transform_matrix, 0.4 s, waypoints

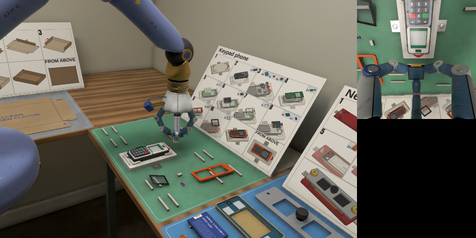R 597 2 874, 3 -1 -100, 47 88 1, 34, tips 0 -27 132, 22 12 133, -20 12 132. Camera 205 -632 1293, 48 76 -44, 86 -50 7
matrix: -0.881 0.472 0.027 0.597 0.472 0.881 -0.006 0.002 -0.027 0.007 -1.000 0.874; gripper: 0.034; thumb: 0.000 -0.027 0.132; index: 0.022 0.012 0.133; middle: -0.020 0.012 0.132

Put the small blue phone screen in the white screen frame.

matrix: -0.877 0.480 0.032 0.535 0.480 0.877 -0.006 0.003 -0.031 0.010 -0.999 0.860; gripper: 0.020; thumb: 0.000 -0.024 0.131; index: 0.018 0.010 0.131; middle: -0.016 0.010 0.130
